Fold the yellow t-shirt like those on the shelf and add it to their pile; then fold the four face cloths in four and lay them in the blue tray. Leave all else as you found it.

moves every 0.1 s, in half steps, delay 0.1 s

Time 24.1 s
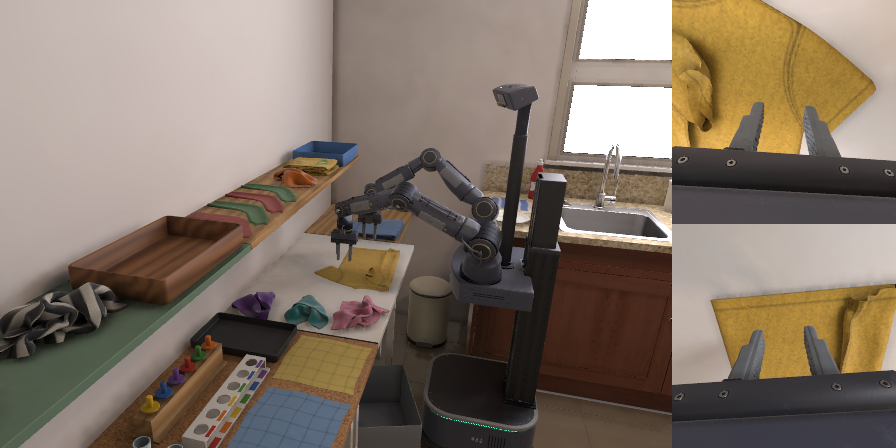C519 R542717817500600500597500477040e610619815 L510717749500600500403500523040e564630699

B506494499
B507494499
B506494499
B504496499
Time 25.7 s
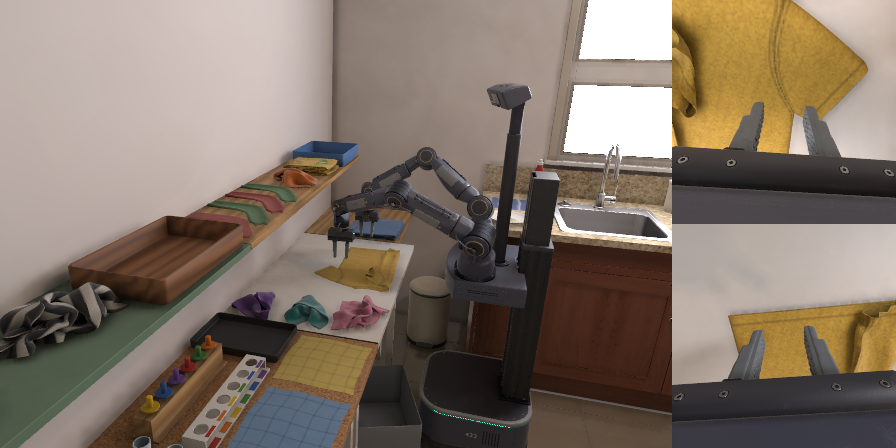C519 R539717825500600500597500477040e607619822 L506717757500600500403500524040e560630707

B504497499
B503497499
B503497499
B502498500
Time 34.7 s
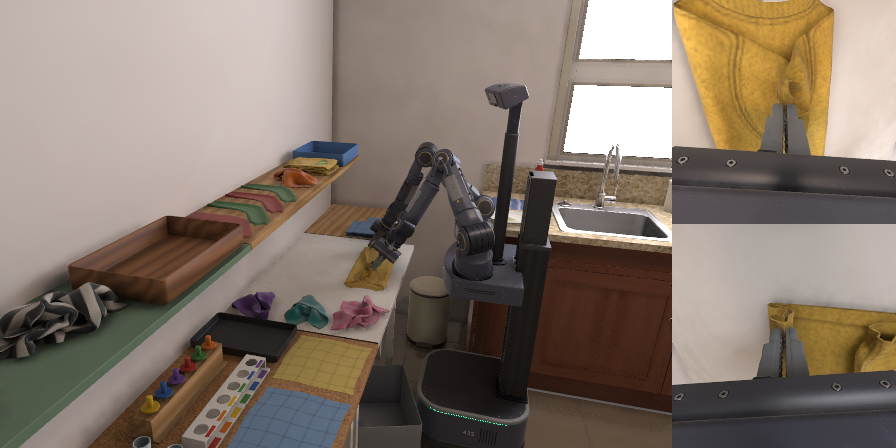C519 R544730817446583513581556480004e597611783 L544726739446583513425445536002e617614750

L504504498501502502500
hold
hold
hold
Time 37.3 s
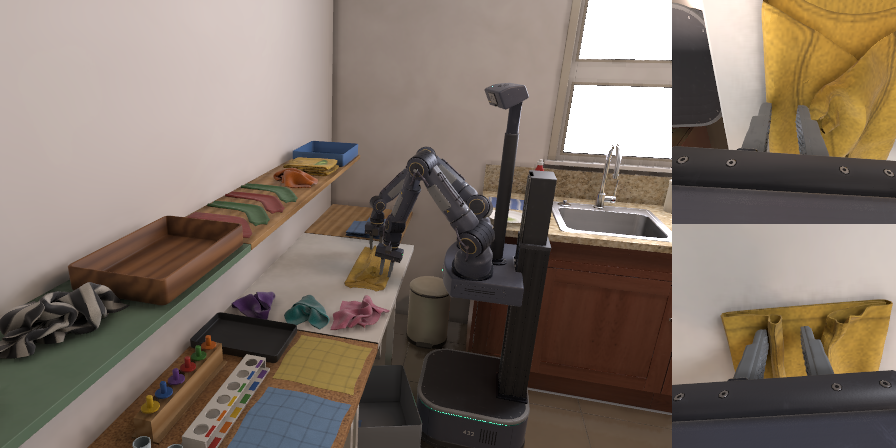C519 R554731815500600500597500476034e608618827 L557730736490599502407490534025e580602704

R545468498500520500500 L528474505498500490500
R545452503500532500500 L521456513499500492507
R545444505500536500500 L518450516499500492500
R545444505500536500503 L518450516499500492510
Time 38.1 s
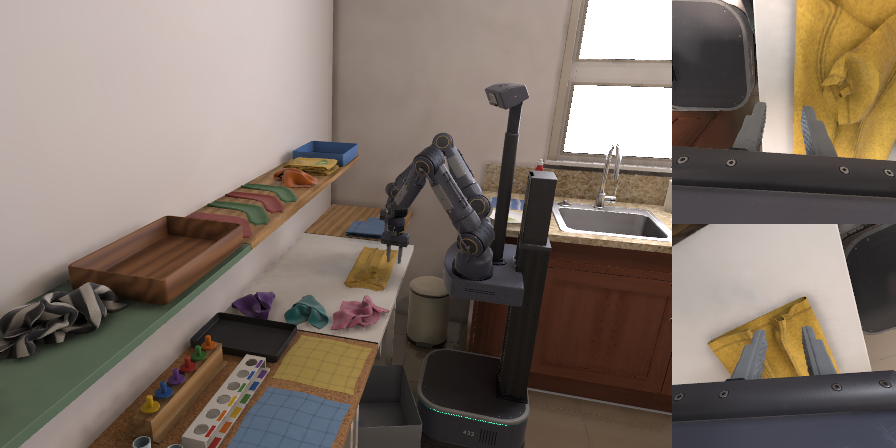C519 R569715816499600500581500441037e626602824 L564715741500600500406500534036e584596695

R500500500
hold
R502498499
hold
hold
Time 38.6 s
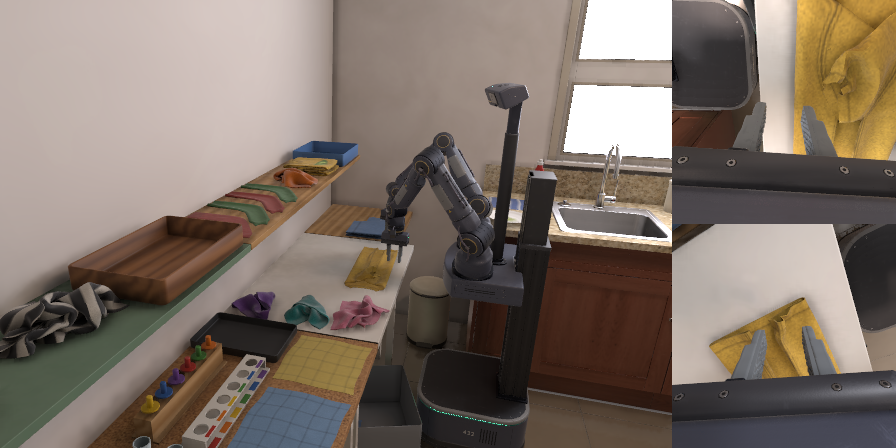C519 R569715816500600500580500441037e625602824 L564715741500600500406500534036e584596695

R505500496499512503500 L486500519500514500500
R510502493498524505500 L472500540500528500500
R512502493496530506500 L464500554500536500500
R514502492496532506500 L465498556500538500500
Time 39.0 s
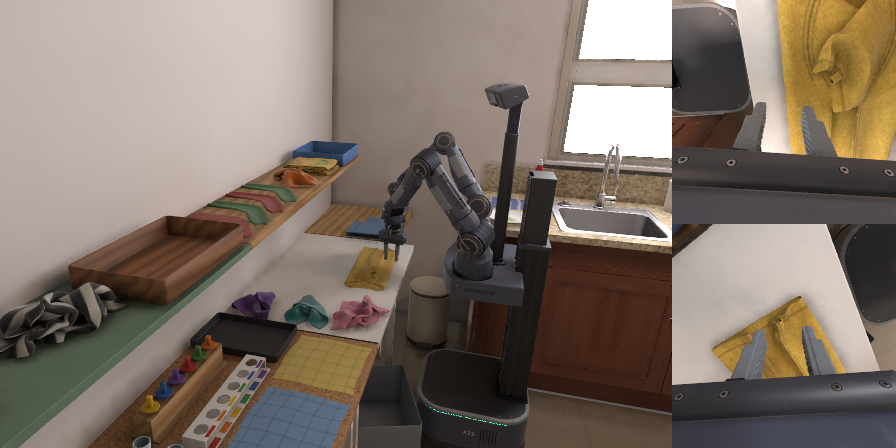C519 R570716815496600498570501428037e627601823 L558715750500600500414501552036e580600698

R514502492496532506500 L466498554501536502500
R513502490496532506500 L466498552501536502500
R511502491496530506500 L466498552500534500500
R512502493496532506500 L464498552500536500500
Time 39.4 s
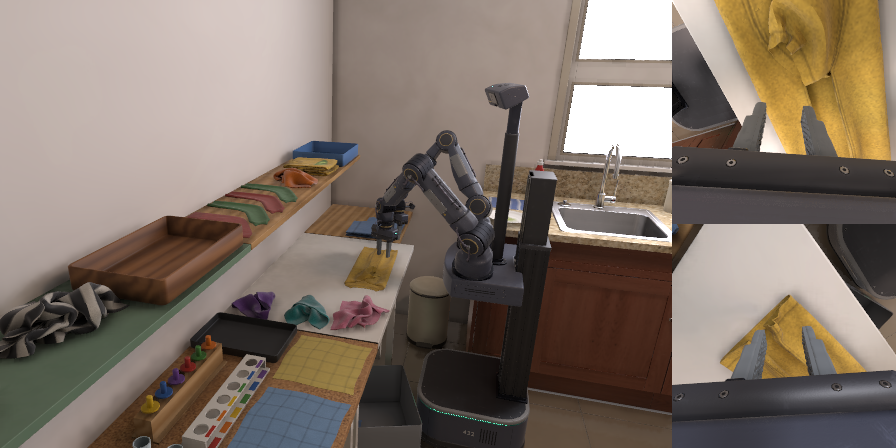C519 R573716814491600497552502415037e629599822 L551715761500600499430501571036e575606704

R512502493496532506500 L464500552502536499500
R512500493496532506500 L466500554503536501500
R513502490496530506500 L466500554501536502500
R514502492496530506500 L467498551501534502500
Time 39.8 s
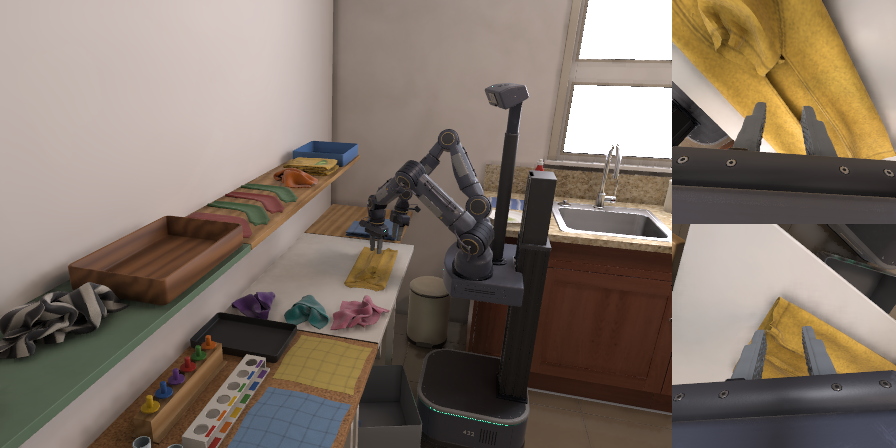C519 R575717812486599496532501405037e631597820 L543715772500600500451500587036e570614710

R512502493496530506500 L466498552500536500500
R510502493498532505500 L468500553500536500500
R501506493498528505500 L484506559500534500500
R492510492501524506500 L501514565501532502500
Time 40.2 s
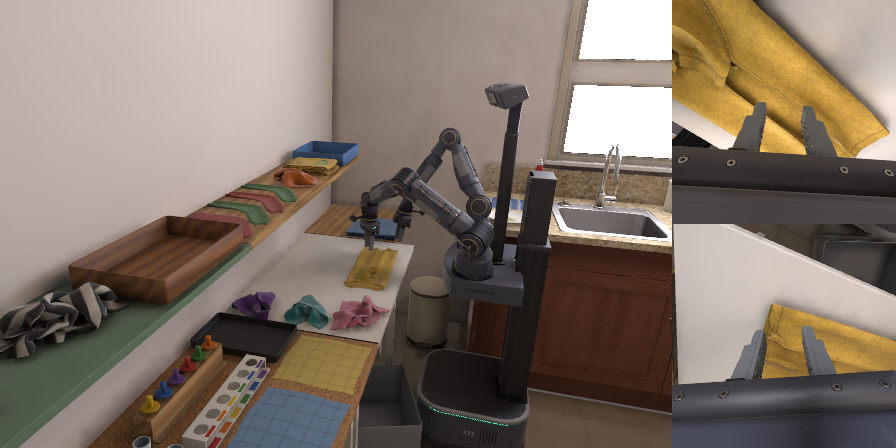C519 R576718811482598498513500401037e631595817 L538716782501600499470501596036e567623717

R489514494501524506500 L511518571503532501500
R488514492500524504500 L513518571503534501500
R486512493500522504500 L512518569500534500500
R486512493502522504500 L512518569500534500500
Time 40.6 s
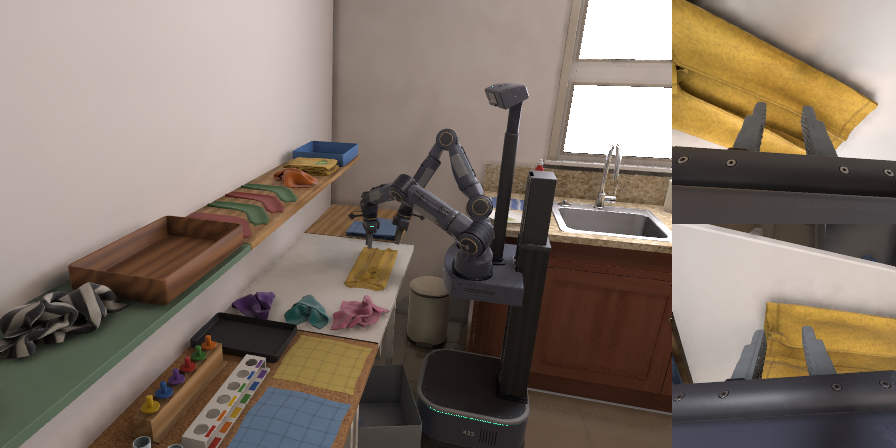C519 R574721810479598501497500400037e626596813 L540720796500600500494500600036e568632728

R487512495502524506500 L512518569501532502500
R486512493501524506500 L511518567501532502500
R488514492500522504500 L512518569502532499500
R489512494500520504500 L510516565502530499500
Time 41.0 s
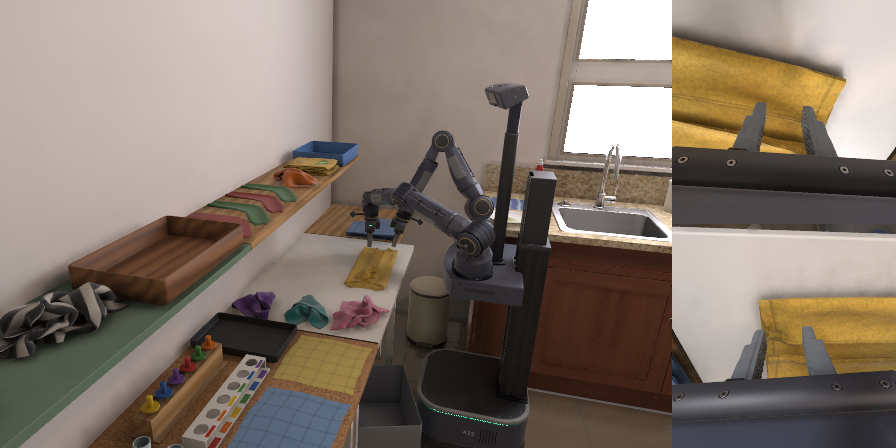C519 R570724809476597505478500402037e619596806 L543724812501600500520500598036e572645741

R494508496502514504500 L507510541501520502500
L504502516501508502500
hold
L501498497
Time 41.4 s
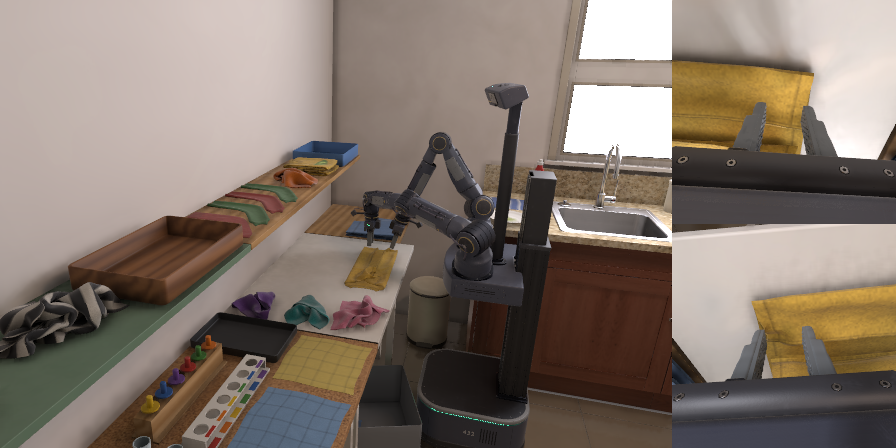C519 R570725809475597507474500403037e617597802 L544725816500600500526500597036e576651747

hold
hold
L500498496
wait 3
R499526498500500500504 L501526497500500500504
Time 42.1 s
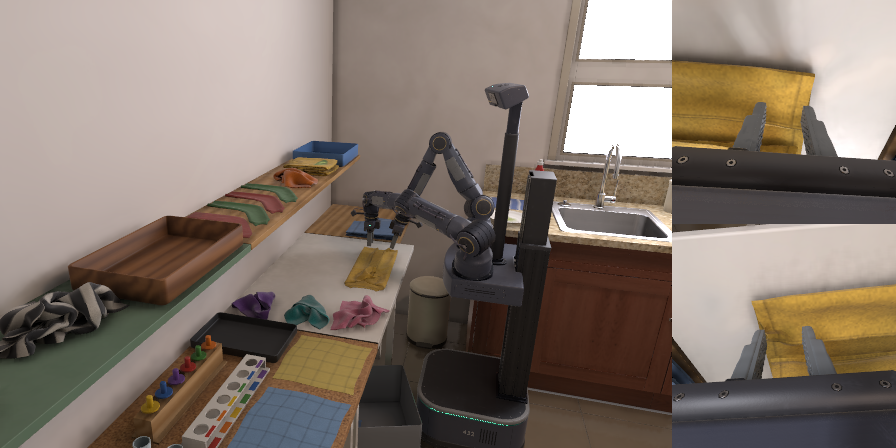C519 R570725809475597507474500403037e617597802 L543725816500600500526500597036e576651746

R500550500 L501552497
R500548500 L499552498
R502526499 L499526498
R501510497500500500497 L501510497
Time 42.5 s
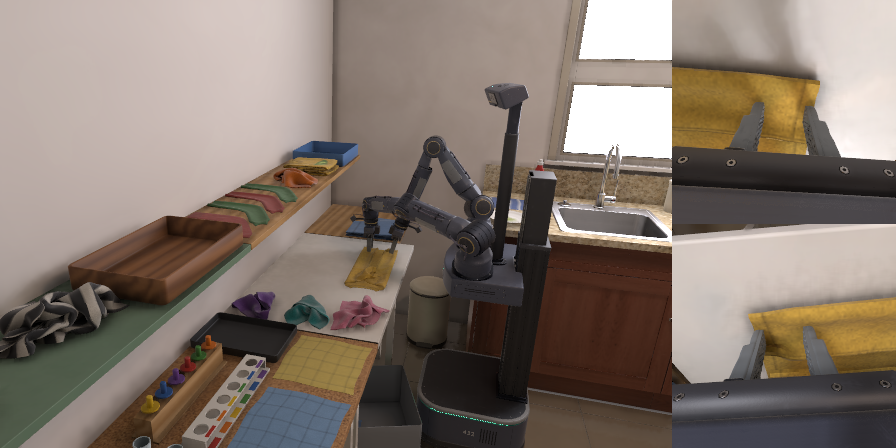C519 R569733809475597507474500403041e609602801 L543734816500600500526500597040e576656747

R501508497500500500490 L503508497
R501506497500500500497 L501508497
hold
R502504499500500500509
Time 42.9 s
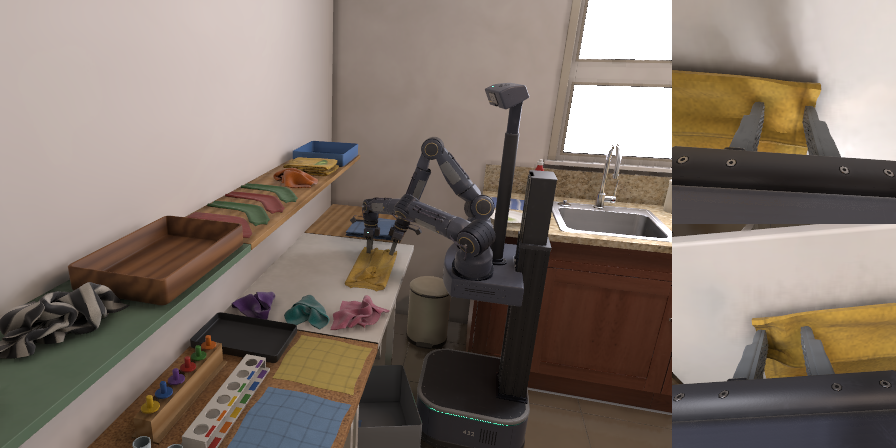C519 R569734809475596507474500403033e608603801 L543734816500600500526500597040e576657747

hold
hold
hold
R502504499500500500490 L503506497500500500490
hold
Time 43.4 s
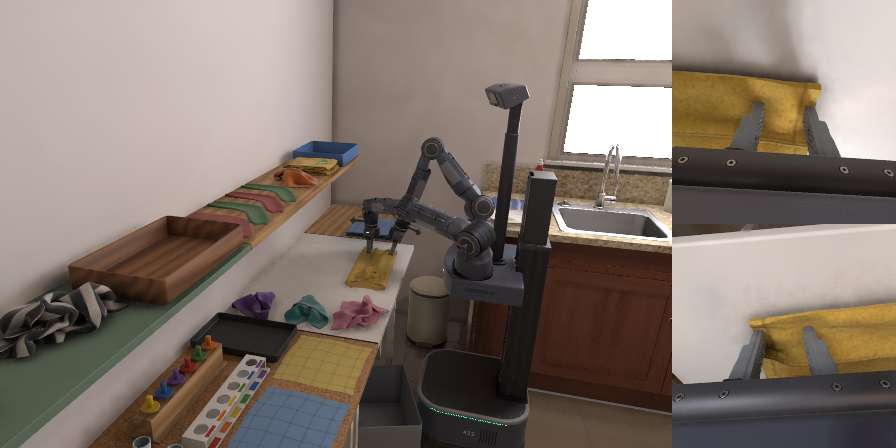C519 R569734809475596507474500403040e608603800 L543734816500600501526499597040e576656747

hold
hold
hold
hold
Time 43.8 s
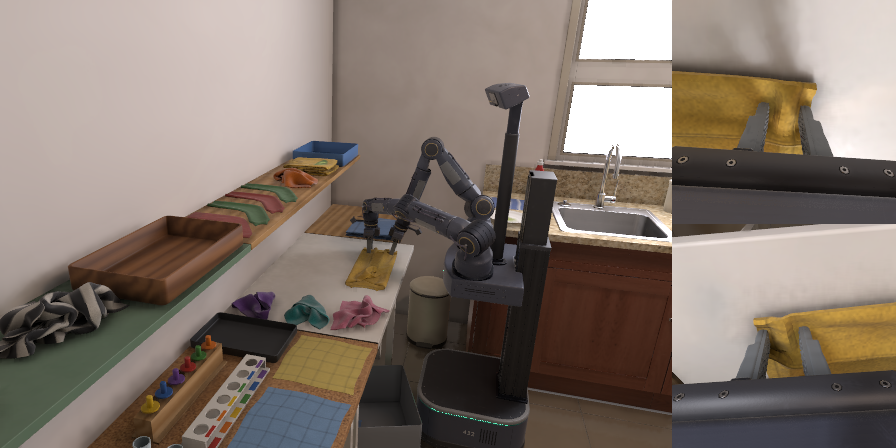C519 R569734809475596507474500403030e608603800 L543734816500600501526499597030e576656747

R502504499499500498490 L503506497498500501490
hold
L500506496500500500497
hold
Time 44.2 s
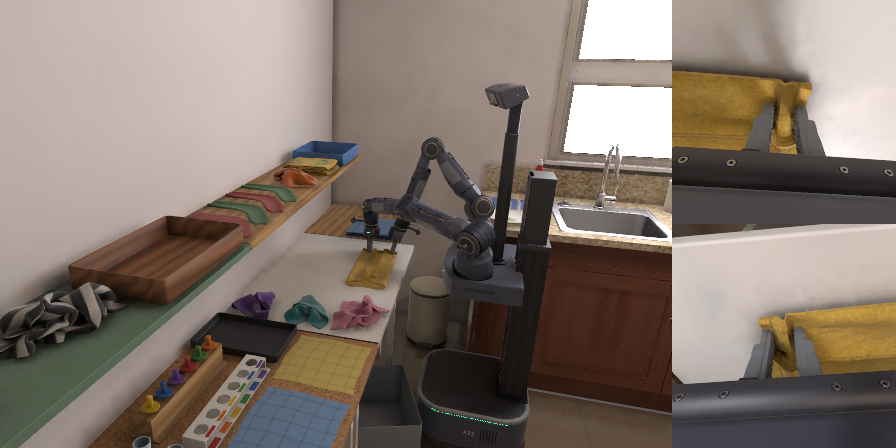C519 R569734809475597507474500403020e608603801 L543734816500600501526499597018e576656747

R501504497500500500490 L502506495499500498491
hold
hold
R502504499500500500497
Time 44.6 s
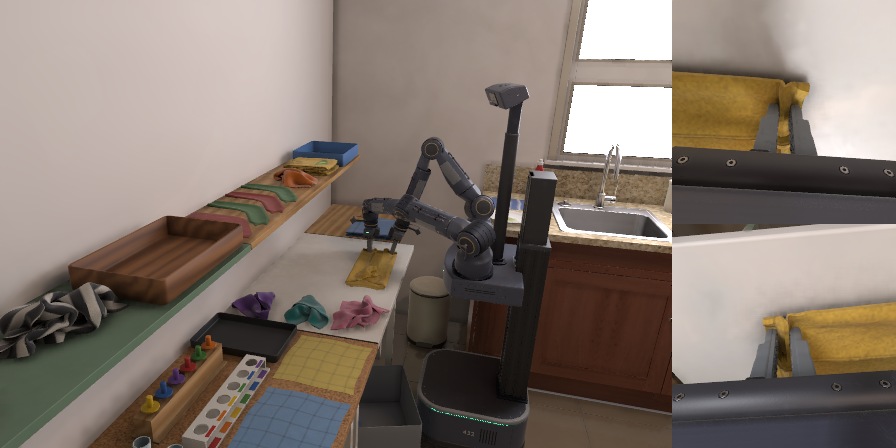C519 R569734809475597507474500403012e608603801 L543734816500600501526499597011e575656747

R502504499500500500494 L503506497498500501495
R501504497500500500495 L503506497498500501495
hold
hold
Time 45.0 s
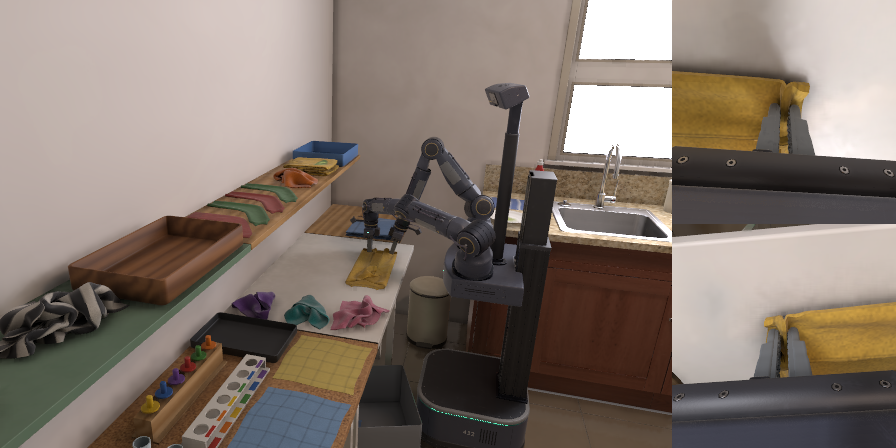C519 R569734809475597507474500403007e608603800 L543734816500600500525500597007e576656747

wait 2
R501488491 L501488491
R498472486 L500470485
R497460482 L498456479
R498456479 L497452477
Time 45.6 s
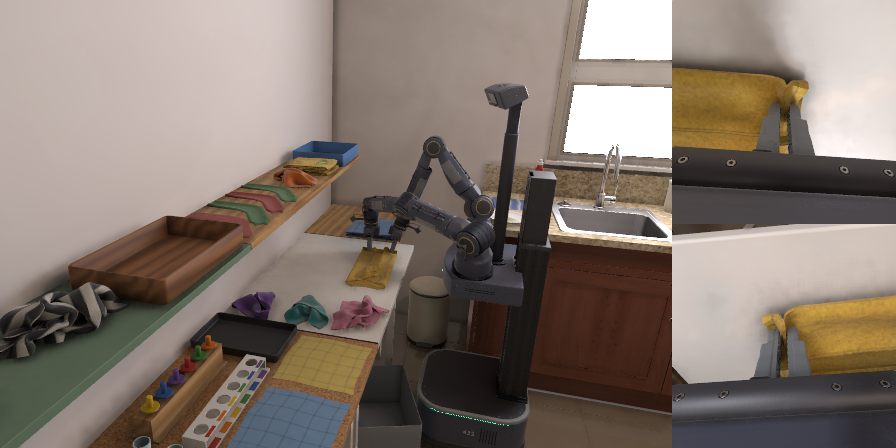C519 R569728807475597507474500403007e612600799 L543729813500600500526500597007e574651745

R496452469502500499500 L494450470504500498500
R492448460506500499500e532472467 L492446462507500497500
R490446456508500499500e531472461 L490444456507500497500
R490446456508500499500 L491446458508500499500
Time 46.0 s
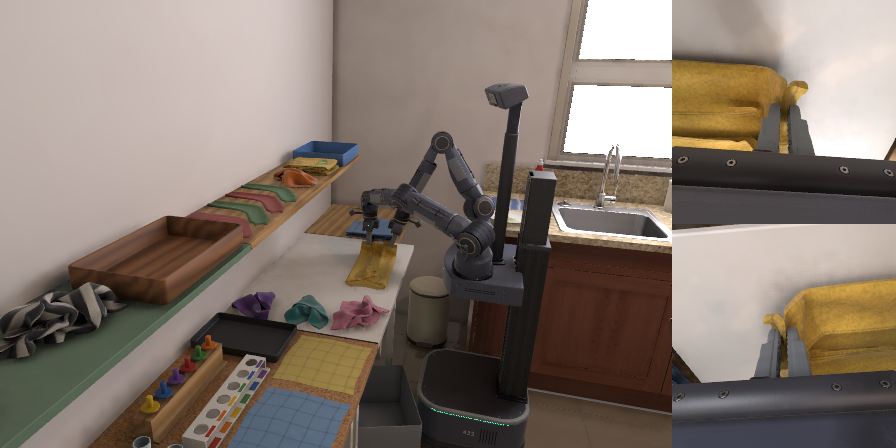C519 R567720801476596510474503403007e619594794 L541720807501600503526497597007e570639736

R490444456507500497500 L491446458508500499500
R489448455507500497500 L491446454507500497500
R487456449510500498500 L488454446509500496500
R485462439512500497500 L484462437512500497500
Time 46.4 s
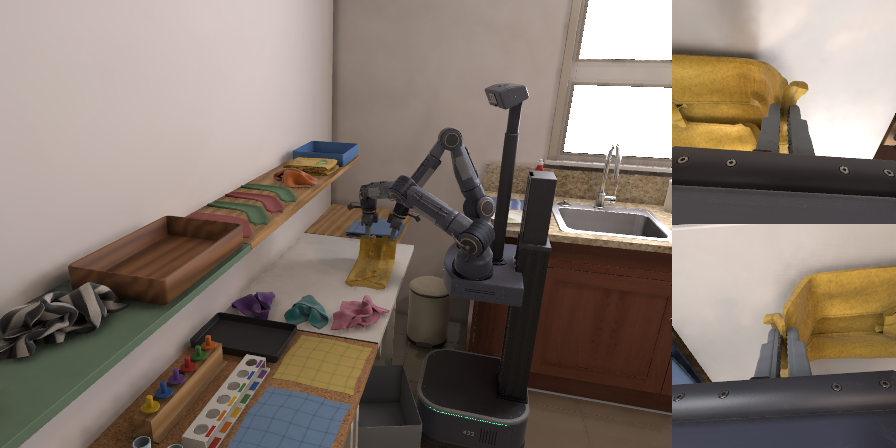C519 R565709791477596515474509404007e625590786 L538709798502600509525491596007e566629723

R484466433512500497500 L484466433512500497500
R484466433512500497500 L484466433512500497500
R484466433512500497500 L484466433509500496500
R484470433510500498500 L484468433510500498500
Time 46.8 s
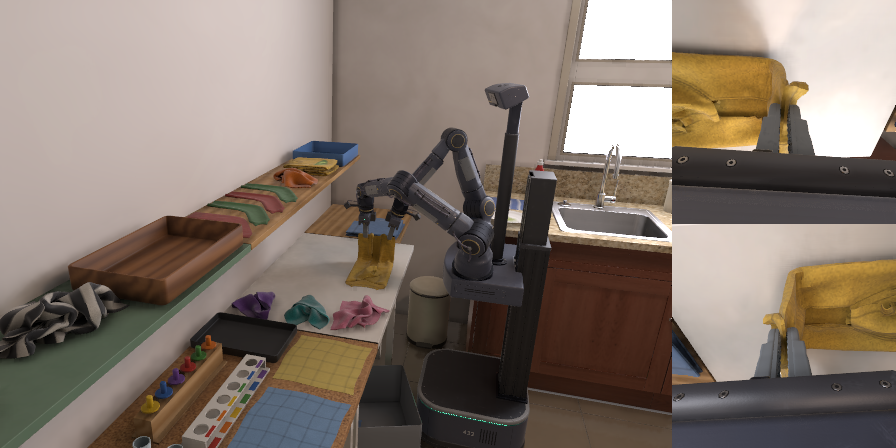C519 R561702778480595524475518405007e626589775 L535702785504598517525482595007e563621707

R485486435510500498500 L485484435512500497500
R485502435512500497500 L483502435514500496500
R482512434514500496500 L482512434513500495500
R483512435514500496500 L485510435511500495500
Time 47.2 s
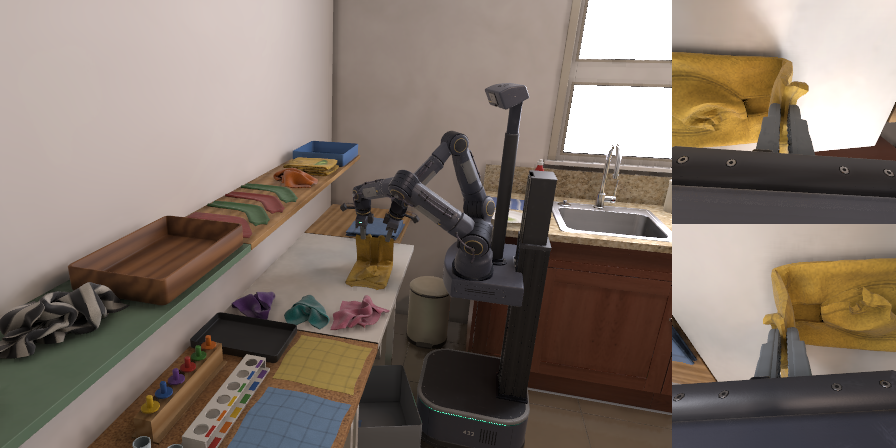C519 R557702763482593532475528407007e622593763 L531702770507596527524472593007e562618691

R486512436512500497500 L486510436512500497500
R485514435512500497500 L485512435512500497500
R485524439512500497500 L485524439512500497500
R487536445512500497500 L487536445512500497500
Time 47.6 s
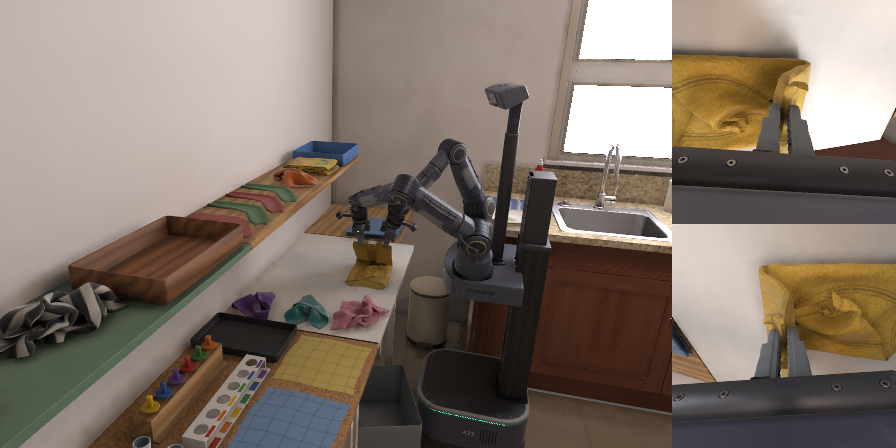C519 R553706750484590541476536410007e618600751 L527706757509593535524464590007e561619678

R490544450510500498500 L489544448512500497500
R488544451510500498500 L490544450512500497500
R489542448510498498500 L490544450512500497500
R489544448512498497500 L489546448512500497500
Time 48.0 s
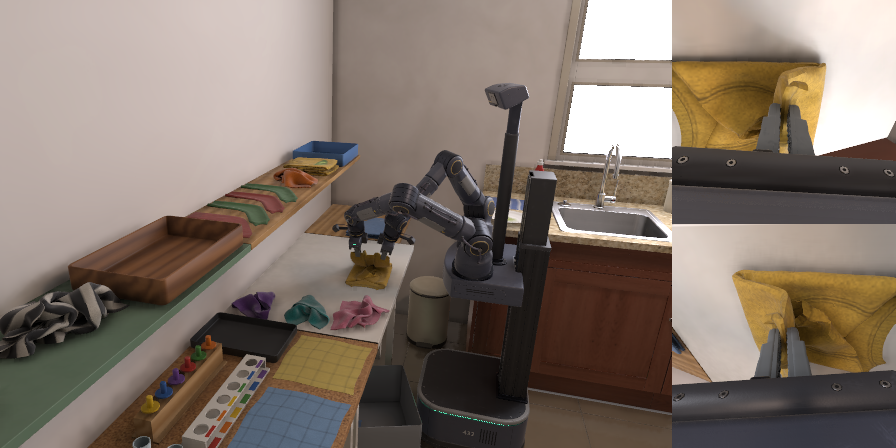C519 R551714741486587547477543413007e612611739 L525714747511590541523457587007e560625666

R489544455510500498500 L489544455510500498500
R490546461510500498500 L492546460510500498500e490552452
R491546463512500497500 L491546463512500497500e492566445
R493544464512500497500 L491544465512500497500e495574441
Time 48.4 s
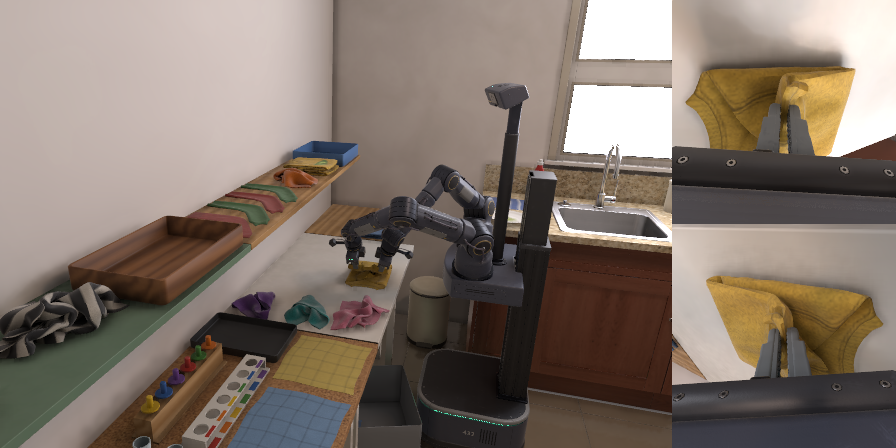C519 R548725731488583555478551417007e608624730 L522725737513586549522449583007e558636656

R497530477 L496528476e497554462
Le498524486
L503498503
hold
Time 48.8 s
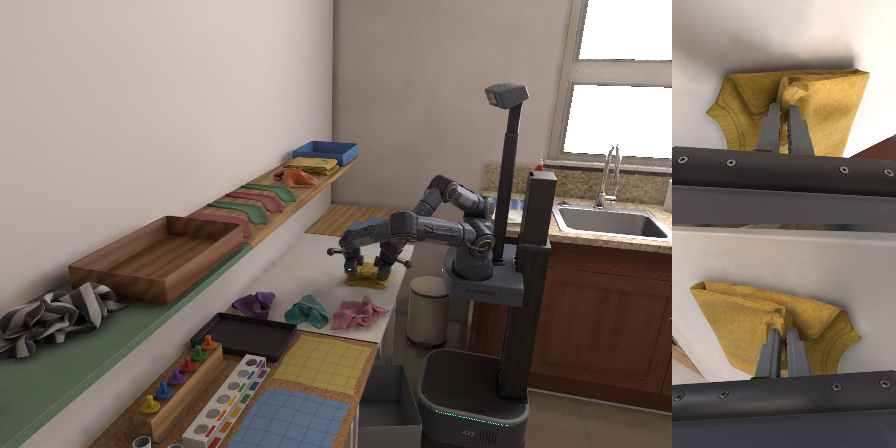C519 R548727729488582556478553418007e607629727 L522728735513585551522447582007e558642651

R502498499
hold
L502498504
hold
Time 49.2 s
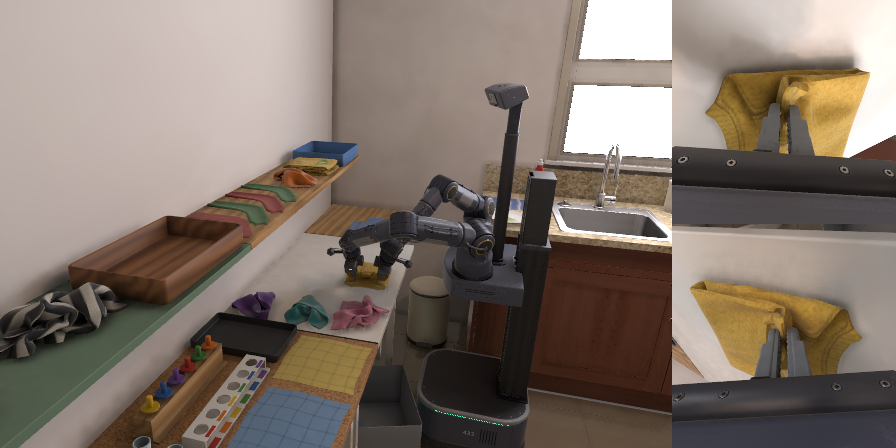C519 R548727728488582556478553418007e607629727 L522728736513585551522447582007e558642651

hold
hold
R502500504491500504507 L503500503490500502506
R502500504479500507520 L504502505478500505519
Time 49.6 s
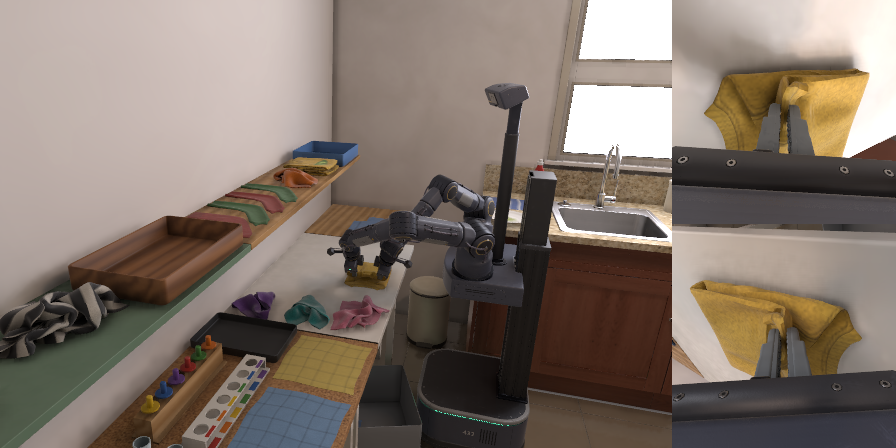C519 R548728728488583554478551417007e607628728 L522728735513586549522449583007e558641652

R502500506471500508500 L503500507471500508500
R504500505470500506529 L504500505471500508533
R504500505471500508500 L503500503471500508500
R503500501471500508500 L503502503471500508500
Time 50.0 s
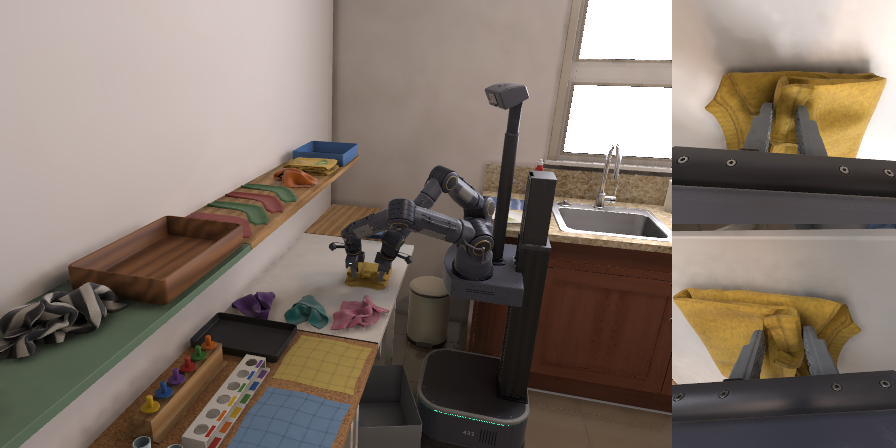C519 R548728729483591537476532408040e608619735 L522728737509595531524468592038e557633664

R502504499471500508500 L500504500471500508500
R501508497473500507500 L498508496471500508500
R499512494473500507500 L499512494473500507500
R499510492473500507500 L501510491473500507500
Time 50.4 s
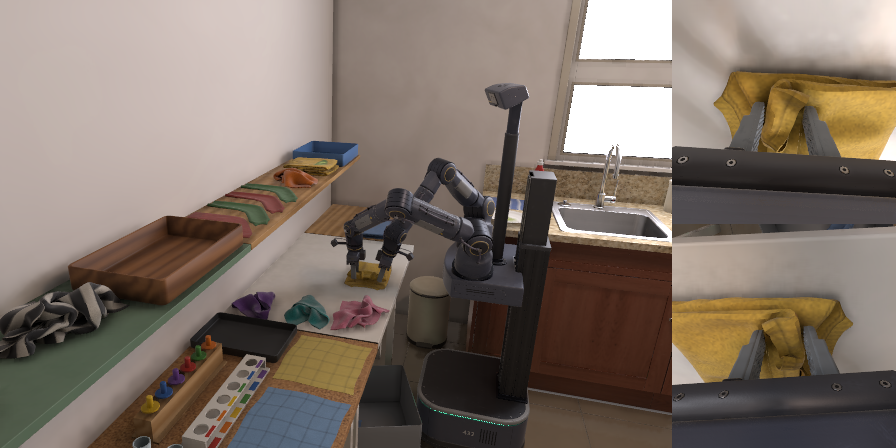C519 R548730728477596515474509404040e607614742 L522731736503600509525491596040e556628675

R497508482480500504500 L498506481481500506500
R494502470490500502500 L495502472
R492500462496500502500 L492500462496500502500
R492500462 L492500460
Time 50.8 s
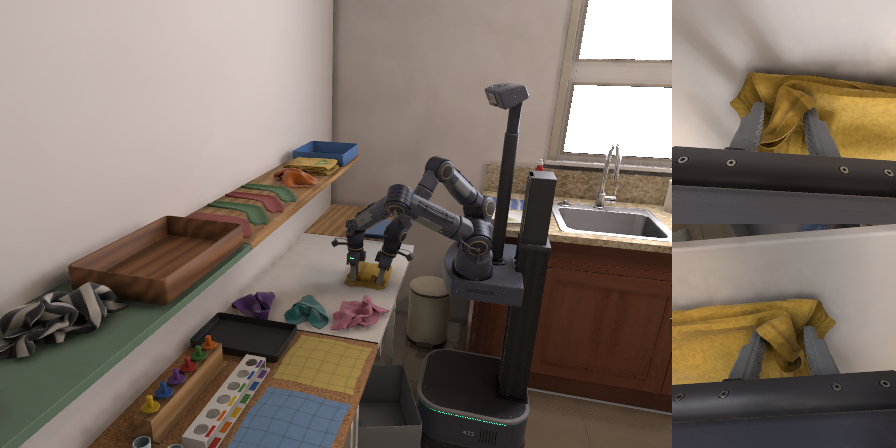C519 R546731723475597509474502403040e605614744 L520731730500600502525498597040e557627677

R493502464496500502500 L492500462496500500500
R492500462 L491500463
R488496451 L488498451
R486490443 L486492443498500501500
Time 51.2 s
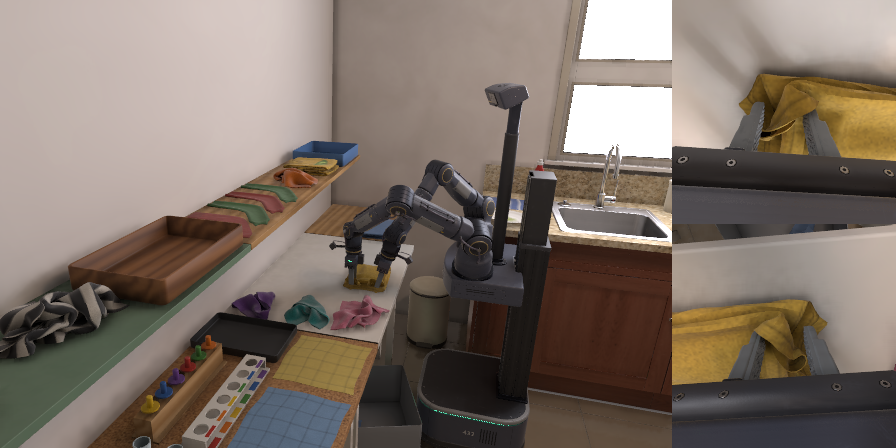C519 R544731713475597507474500403040e605618740 L518731720500600500526500597040e558627672

R493468468 L495468467
R503444503 L503442503
R508426525498500501500 L508426525
R508430525 L508430525
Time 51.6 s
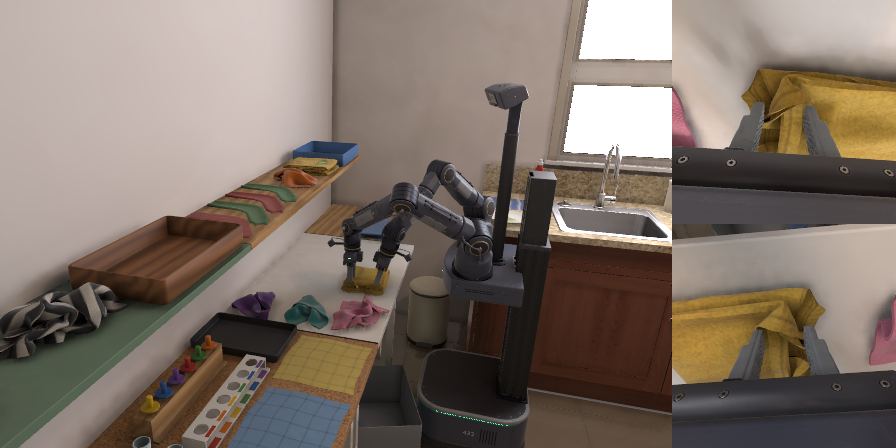C519 R544721712475597507474500403040e608613742 L518722719500600500526500597040e561621670

R504456516 L504456516
L503480507
hold
hold
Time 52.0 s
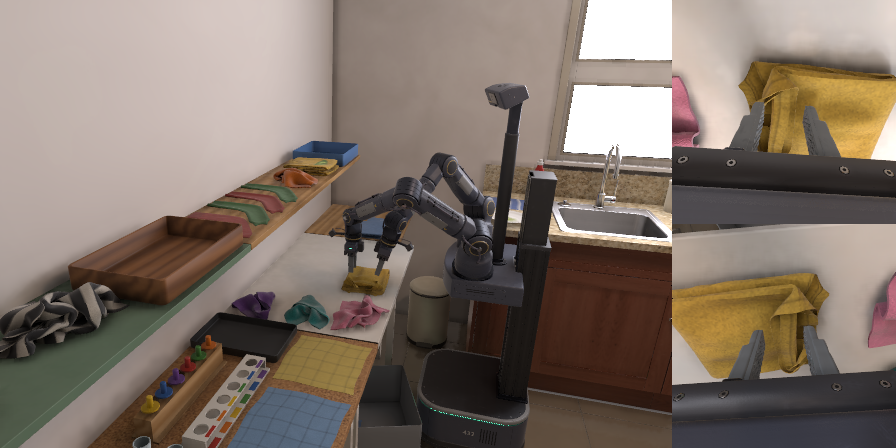C519 R544716714475597507474500403040e609610745 L518716721500600500526500597040e563619670

R503498501
hold
hold
R503498503
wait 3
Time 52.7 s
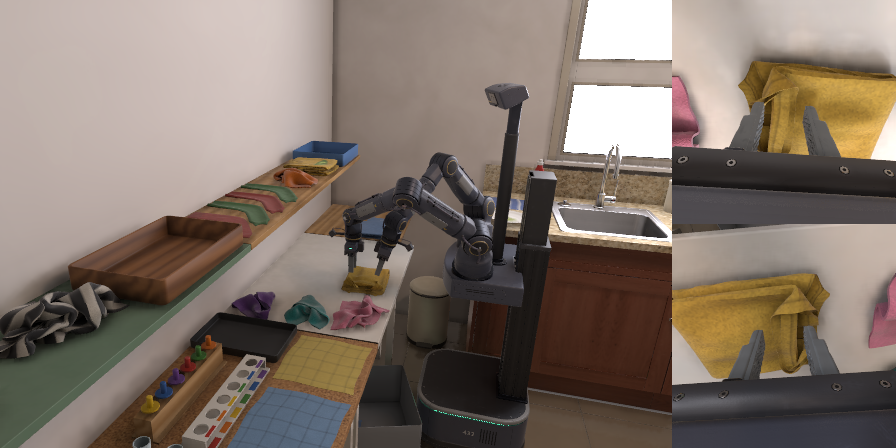C519 R544716714475597507474500403040e609610745 L518716721500600500526500597040e563619670

R514510542498500496500 L512510543499500494500
R526520582498500494500 L522520582497500488500
R532526606497500493500 L528526607496502484500
R535524602499500492497 L528524606496502484497
